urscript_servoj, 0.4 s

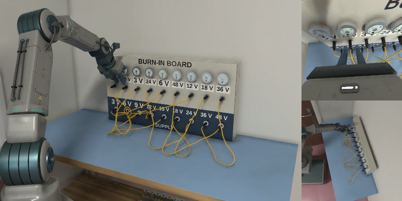R joints -46 29 -24 85 3 28 14, 675 304 226, 63 15 -77, 23 -97 0, 27. Torso joints 430. Base. Camera -253 -696 545, 72 63 -29, 66 -75 -2
servoj([-0.8058, 0.5125, -0.4173, 1.4892, 0.0462, 0.4965, 0.2431])
rq_move(192)
set_torso([0.430])
set_base([0.000, 0.000, 0.0000])

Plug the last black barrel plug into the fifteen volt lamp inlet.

servoj([-0.9276, 0.2592, -0.5173, 1.7829, -0.0834, 0.4373, 0.3048])
rq_move(116)
set_base([0.000, 0.000, -0.0003])
